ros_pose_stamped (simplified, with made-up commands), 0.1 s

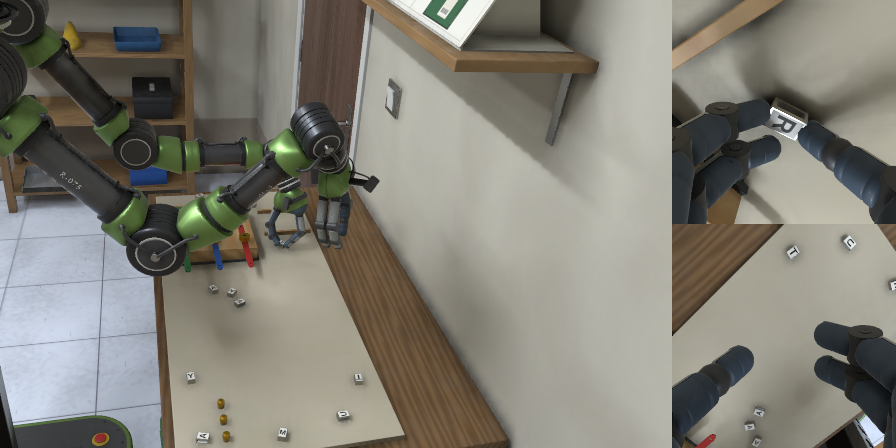R 664 -275 319, 10 -14 -99, -60 -80 5, 36, tips 0 -27 145, 12 26 146, -12 26 146. L 660 156 32, -18 -13 -97, 82 -57 -8, 12, tips 0 17 145, 12 -16 147, -12 -8 145. Base. Camera 319 -1262 957, 28 82 -51, 96 -27 10
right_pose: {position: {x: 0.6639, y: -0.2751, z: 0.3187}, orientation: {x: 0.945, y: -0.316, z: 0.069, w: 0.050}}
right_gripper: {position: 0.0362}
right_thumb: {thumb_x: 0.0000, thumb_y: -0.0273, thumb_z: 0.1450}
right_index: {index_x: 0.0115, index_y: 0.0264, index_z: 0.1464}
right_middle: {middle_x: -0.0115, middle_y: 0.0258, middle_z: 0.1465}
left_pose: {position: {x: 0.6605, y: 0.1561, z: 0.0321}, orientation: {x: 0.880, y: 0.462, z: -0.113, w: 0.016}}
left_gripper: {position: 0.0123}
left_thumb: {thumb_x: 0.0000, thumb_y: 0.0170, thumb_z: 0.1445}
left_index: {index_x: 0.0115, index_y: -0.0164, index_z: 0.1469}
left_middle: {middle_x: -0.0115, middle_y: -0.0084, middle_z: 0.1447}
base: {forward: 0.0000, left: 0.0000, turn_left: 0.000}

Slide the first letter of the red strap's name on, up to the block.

right_pose: {position: {x: 0.6638, y: -0.2750, z: 0.3189}, orientation: {x: 0.945, y: -0.316, z: 0.069, w: 0.050}}
right_gripper: {position: 0.0363}
right_index: {index_x: 0.0115, index_y: 0.0263, index_z: 0.1465}
right_middle: {middle_x: -0.0115, middle_y: 0.0255, middle_z: 0.1464}
left_pose: {position: {x: 0.6605, y: 0.1563, z: 0.0593}, orientation: {x: 0.927, y: 0.356, z: -0.115, w: 0.002}}
left_gripper: {position: 0.0000}
left_thumb: {thumb_x: 0.0000, thumb_y: 0.0141, thumb_z: 0.1440}
left_index: {index_x: 0.0115, index_y: -0.0082, index_z: 0.1444}
left_middle: {middle_x: -0.0115, middle_y: -0.0082, middle_z: 0.1448}
base: {forward: 0.0000, left: -0.0002, turn_left: 0.000}
